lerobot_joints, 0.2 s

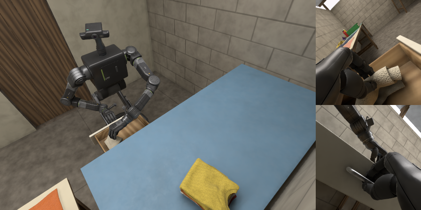R joints -29 28 -36 117 -121 -52 121, 304 -150 712, 88 0 -47, 47 0 88, 0, tips 15 42 123, 20 51 124, 4 49 124, -13 53 122, -28 57 110. L joints 73 1 -82 68 112 -34 -55, 467 -241 782, -2 -47 -88, 5 88 -47, 6, tips 15 -31 125, 23 -52 126, 4 -52 127, -13 -47 122, -27 -49 110. Torso joints 195. Base. Camera 1264 -354 1712, -61 39 -69, 61 79 -9
{"right_j1.pos": -29.1, "right_j2.pos": 27.5, "right_j3.pos": -36.0, "right_j4.pos": 117.4, "right_j5.pos": -120.8, "right_j6.pos": -52.0, "right_j7.pos": 120.8, "right_grip.pos": 0, "right_thumb_x.pos": 14.6, "right_thumb_y.pos": 41.7, "right_thumb_z.pos": 123.3, "right_index_x.pos": 20.0, "right_index_y.pos": 51.0, "right_index_z.pos": 124.0, "right_middle_x.pos": 4.2, "right_middle_y.pos": 48.6, "right_middle_z.pos": 124.1, "right_ring_x.pos": -12.6, "right_ring_y.pos": 52.7, "right_ring_z.pos": 121.9, "right_little_x.pos": -28.4, "right_little_y.pos": 56.5, "right_little_z.pos": 109.9, "left_j1.pos": 73.1, "left_j2.pos": 1.3, "left_j3.pos": -82.1, "left_j4.pos": 68.1, "left_j5.pos": 111.7, "left_j6.pos": -34.1, "left_j7.pos": -54.9, "left_grip.pos": 6, "left_thumb_x.pos": 15.3, "left_thumb_y.pos": -31.2, "left_thumb_z.pos": 124.8, "left_index_x.pos": 23.0, "left_index_y.pos": -51.9, "left_index_z.pos": 125.9, "left_middle_x.pos": 4.0, "left_middle_y.pos": -52.5, "left_middle_z.pos": 126.5, "left_ring_x.pos": -12.8, "left_ring_y.pos": -46.7, "left_ring_z.pos": 122.2, "left_little_x.pos": -27.1, "left_little_y.pos": -49.0, "left_little_z.pos": 109.6, "t1.pos": 195.1, "forward.pos": 0.0, "left.pos": 0.0, "turn_left.pos": 0.0}

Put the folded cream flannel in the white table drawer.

{"right_j1.pos": -29.3, "right_j2.pos": 27.4, "right_j3.pos": -36.1, "right_j4.pos": 117.7, "right_j5.pos": -120.9, "right_j6.pos": -52.1, "right_j7.pos": 120.8, "right_grip.pos": 0, "right_thumb_x.pos": 18.3, "right_thumb_y.pos": 66.0, "right_thumb_z.pos": 111.6, "right_index_x.pos": 19.7, "right_index_y.pos": 40.2, "right_index_z.pos": 119.1, "right_middle_x.pos": 4.1, "right_middle_y.pos": 45.1, "right_middle_z.pos": 122.1, "right_ring_x.pos": -11.9, "right_ring_y.pos": 48.5, "right_ring_z.pos": 120.2, "right_little_x.pos": -27.6, "right_little_y.pos": 53.9, "right_little_z.pos": 109.3, "left_j1.pos": 72.7, "left_j2.pos": 3.5, "left_j3.pos": -81.7, "left_j4.pos": 70.1, "left_j5.pos": 111.6, "left_j6.pos": -34.5, "left_j7.pos": -54.9, "left_grip.pos": 0, "left_thumb_x.pos": 16.4, "left_thumb_y.pos": -52.2, "left_thumb_z.pos": 117.8, "left_index_x.pos": 20.5, "left_index_y.pos": -40.1, "left_index_z.pos": 121.1, "left_middle_x.pos": 4.4, "left_middle_y.pos": -44.8, "left_middle_z.pos": 122.9, "left_ring_x.pos": -12.5, "left_ring_y.pos": -47.0, "left_ring_z.pos": 121.6, "left_little_x.pos": -27.1, "left_little_y.pos": -49.4, "left_little_z.pos": 109.5, "t1.pos": 195.3, "forward.pos": 0.2, "left.pos": 0.0, "turn_left.pos": 0.0}
